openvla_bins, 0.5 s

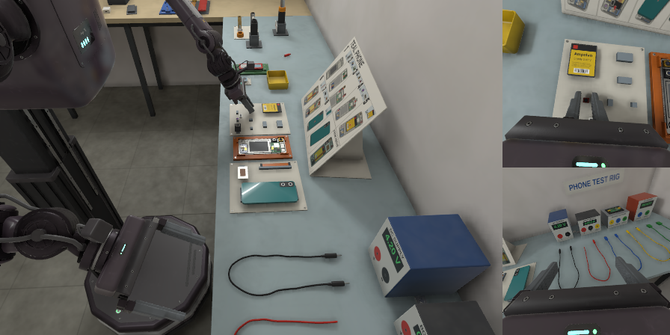R -102 172 468, 88 39 26, -15 77 -62, 110. L -2 -230 1118, 50 56 65, 7 73 -68, 19. Base. Camera 681, 0 -69 -73

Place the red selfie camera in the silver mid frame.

128 128 128 128 128 128 255 128 128 128 128 128 128 21 128 128 128
